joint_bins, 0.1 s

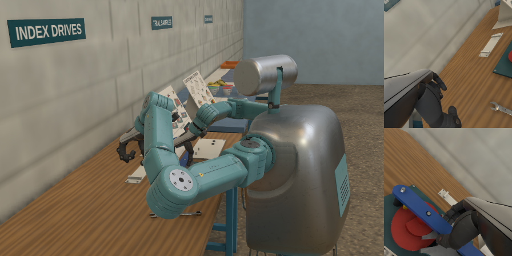R joints 99 24 -82 120 56 -89 77, 472 -16 74, -2 0 -100, 96 28 -1, 31, tips 15 21 125, 24 67 126, 6 68 125. L joints 107 84 -59 132 87 -93 48, 414 341 203, -1 0 -100, -100 -3 1, 27, tips 16 -17 106, 16 -76 108, 6 -43 74. Torso joints 225. Base. Camera -273 1158 632, 49 -82 -29, -86 -50 -2

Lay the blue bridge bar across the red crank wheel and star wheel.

130 128 130 128 131 127 127 89 128 126 128 128 128 128 128 128 128 128 128 128 128 128 128 128 73 128 128 128 128 128 128 128 128 128 128 128 128 128
